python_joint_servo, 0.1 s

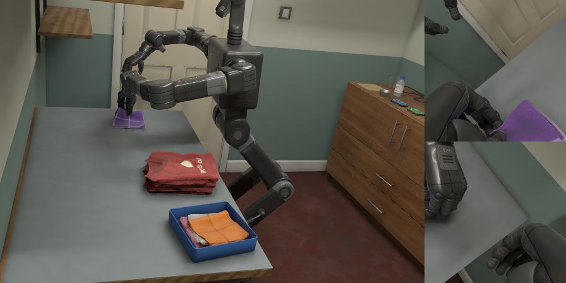R joints 60 87 -57 129 79 -53 17, 394 -300 143, 4 3 -100, 88 47 5, 20, tips 15 29 124, 21 64 125, 4 64 125, -12 65 122, -27 66 110. L joints 81 14 -94 89 92 -45 -20, 417 -120 40, 0 -5 -100, 1 100 -5, 0, tips 16 -43 122, 20 -58 125, 4 -57 124, -13 -54 122, -27 -55 110. Torso joints 277. Base. Camera 593 1815 784, -26 -88 -40, -96 23 13
right.servo_j([1.050, 1.523, -0.988, 2.248, 1.379, -0.917, 0.288])
right.gripper.move(0.020)
right.move_thumb(0.015, 0.029, 0.124)
right.move_index(0.021, 0.064, 0.125)
right.move_middle(0.004, 0.064, 0.125)
right.move_ring(-0.012, 0.065, 0.122)
right.move_little(-0.027, 0.066, 0.110)
left.servo_j([1.421, 0.240, -1.634, 1.551, 1.600, -0.792, -0.354])
left.gripper.move(0.000)
left.move_thumb(0.016, -0.043, 0.122)
left.move_index(0.020, -0.058, 0.125)
left.move_middle(0.004, -0.057, 0.124)
left.move_ring(-0.013, -0.054, 0.122)
left.move_little(-0.027, -0.055, 0.110)
torso.move(0.277)
base.move(0.000, 0.000, 0.000)

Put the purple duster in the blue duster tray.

right.move_index(0.021, 0.065, 0.125)
right.move_little(-0.027, 0.067, 0.110)
left.servo_j([1.454, 0.256, -1.623, 1.581, 1.609, -0.826, -0.330])
left.move_thumb(0.017, -0.059, 0.115)
left.move_index(0.020, -0.045, 0.121)
left.move_middle(0.004, -0.053, 0.122)
left.move_ring(-0.013, -0.054, 0.121)
